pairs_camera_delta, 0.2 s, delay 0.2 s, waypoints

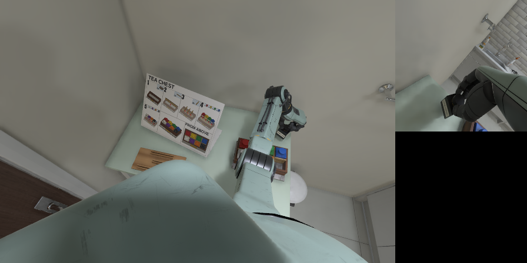R 444 -24 945, 4 55 84, 99 6 -9, 25, tips 19 33 149, 31 78 151, 8 77 150, -13 49 71. Base. Head 62 57. Camera 893, 0 -55 -84

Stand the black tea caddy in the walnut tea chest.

position x=+0 y=-1 z=-3 rotation rx=+0.1 ry=+0.2 rz=+0.3 grip=-15 thumb thumb_x=+2 thumb_y=+12 thumb_z=-3 index index_x=-1 index_y=-7 index_z=-1 middle middle_x=+0 middle_y=-4 middle_z=-1 ring ring_x=+0 ring_y=+3 ring_z=-3 | base forward=+0 left=+0 turn_left=+0.0 | head pan=-0.1 tilt=+0.0
